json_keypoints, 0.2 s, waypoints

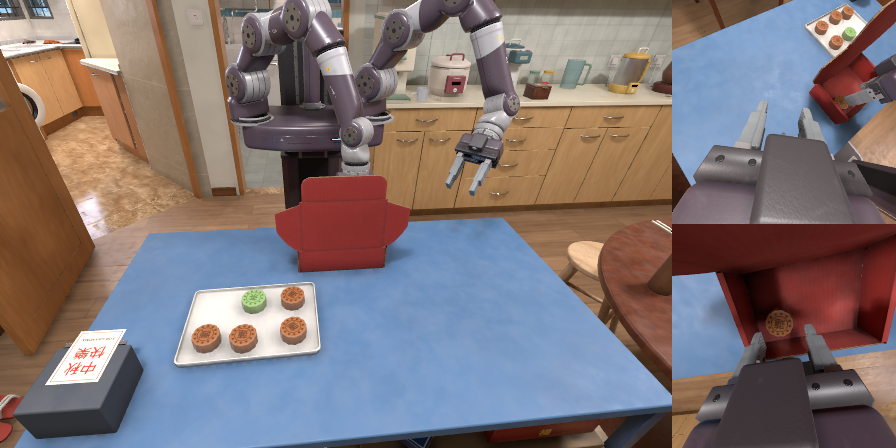R 389 91 90, 13 0 -99, 0 -100 0, 57. L 448 332 209, 53 -52 -67, -71 -71 -1, 46. Base. Camera 1124 -35 566, -83 9 -55, 10 100 1
{"right": {"points": [373.8, 91.1, 208.8, 389.1, 130.2, 89.9, 389.5, 52.7, 89.7]}, "left": {"points": [384.2, 394.4, 289.6, 424.7, 308.5, 209.1, 471.3, 355.2, 209.7]}, "base": [0.0, 0.0, 0.000]}

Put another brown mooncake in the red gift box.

{"right": {"points": [379.0, 48.7, 230.2, 393.4, 89.1, 111.0, 393.7, 7.6, 111.2]}, "left": {"points": [383.9, 394.0, 289.9, 424.4, 308.3, 209.3, 471.0, 355.1, 210.0]}, "base": [0.1, 0.1, 0.000]}
